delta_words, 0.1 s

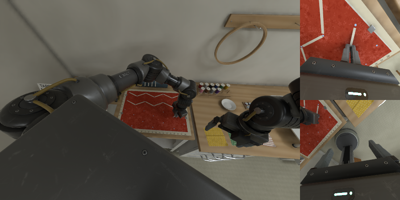R 292 412 105, 0 100 0, 85 0 -53, 110. L 199 691 327, 0 100 0, 38 0 -92, 6. Base. Head 32 56. Camera 1520, 0 83 56, 100 0 0

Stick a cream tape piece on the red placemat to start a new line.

R right 0 L down 3 tipaway 0 open 15
